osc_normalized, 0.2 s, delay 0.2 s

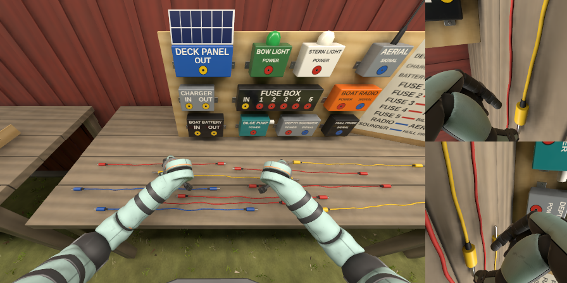R 500 -308 38, -5 -70 -71, 100 -6 -1, 19, tips 13 17 104, 13 61 105, 5 36 62. L 529 207 38, 5 71 -71, -100 7 0, 19, tips 13 -17 104, 13 -62 105, 5 -36 62. Base. Head 0 36. Camera 152 -1 562, 72 0 -70, 0 -100 0

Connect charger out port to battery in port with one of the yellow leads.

[0.000, -0.001, -0.060, 0.000, 0.000, 0.000, 0.53, 0.000, 0.000, 0.000, 0.000, 0.000, 0.000, 0.000, 0.000, 0.000, 0.000, 0.005, -0.058, 0.000, 0.000, 0.000, 0.50, 0.000, 0.000, 0.000, 0.000, 0.000, 0.000, 0.000, 0.000, 0.000, 0.000, 0.000, 0.000, 0.000, 0.000]
